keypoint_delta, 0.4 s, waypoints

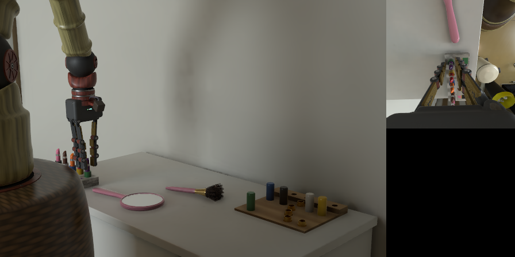R -303 402 1478, 1 100 0, -73 1 -69, 26. Base. Camera 477, 0 21 98, 100 1 0

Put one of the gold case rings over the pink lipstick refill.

R515454490 B500500500
